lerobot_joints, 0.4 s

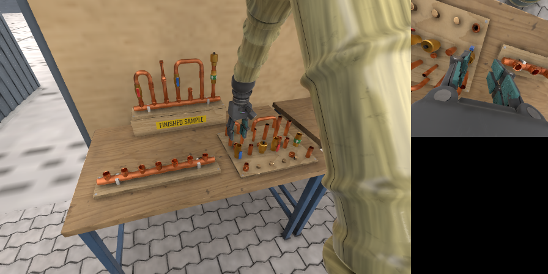R joints 143 -1 -11 101 11 -43 -17, 753 -316 166, 0 0 -100, -1 100 0, 46. Torso joints 598. Base. Head -14 37. Camera 135 -21 648, 78 -19 -60, -24 -97 0
{"j1.pos": 142.7, "j2.pos": -0.9, "j3.pos": -11.4, "j4.pos": 101.1, "j5.pos": 11.2, "j6.pos": -43.0, "j7.pos": -17.4, "grip.pos": 41, "t1.pos": 597.6, "forward.pos": 0.0, "left.pos": 0.0, "turn_left.pos": 0.0, "pan.pos": -13.9, "tilt.pos": 36.9}

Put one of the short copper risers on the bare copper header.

{"j1.pos": 137.2, "j2.pos": 5.0, "j3.pos": -13.6, "j4.pos": 96.8, "j5.pos": 8.7, "j6.pos": -40.6, "j7.pos": -21.4, "grip.pos": 34, "t1.pos": 597.7, "forward.pos": 0.0, "left.pos": 0.0, "turn_left.pos": 0.0, "pan.pos": -13.9, "tilt.pos": 37.0}
